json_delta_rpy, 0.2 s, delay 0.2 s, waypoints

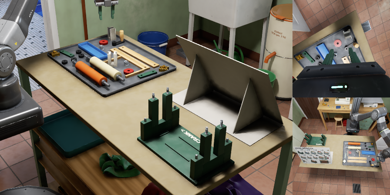R 715 292 153, 5 16 -99, 94 -34 -1, 48. Base. Camera -298 -1465 890, 50 70 -51, 81 -59 -1

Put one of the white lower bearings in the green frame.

{"arm": {"position": {"x": 46.6, "y": 34.3, "z": -44.9}, "rotation": {"roll": 1.9, "pitch": -1.0, "yaw": 11.0}}, "base": {"forward": 0.0, "left": 0.2, "turn_left": 0.0}}
